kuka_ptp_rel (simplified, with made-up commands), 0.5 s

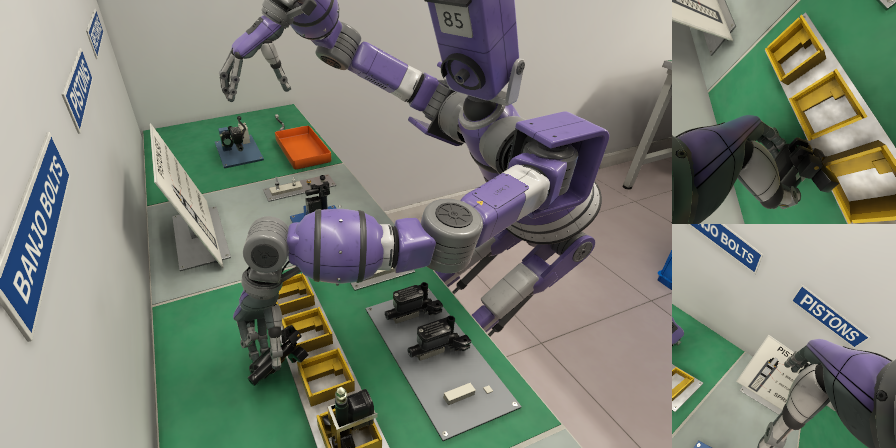R joints 155 27 -71 74 -101 103 -136, 587 -120 1182, 0 0 -100, 100 0 0, 96, tips 15 -12 123, 21 106 124, 4 106 125, -13 107 122. L joints 125 26 -82 46 76 -81 -60, 703 282 854, 10 64 -76, -31 75 58, 47, tips 15 -15 124, 24 -76 125, 6 -78 125, -10 -42 56. Torso joints 280. Base. Camera 728 776 1491, -25 -76 -59, -94 34 -4

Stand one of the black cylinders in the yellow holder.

R: PTP_REL {A1 -0.64, A2 0.27, A3 -0.14, A4 0.61, A5 -0.09, A6 -0.34, A7 0.31}
L: PTP_REL {A1 3.71, A2 7.04, A3 3.26, A4 13.55, A5 8.80, A6 -6.18, A7 -0.46}
L: GRIP(32.7)
SET_torso({t1 4.1})
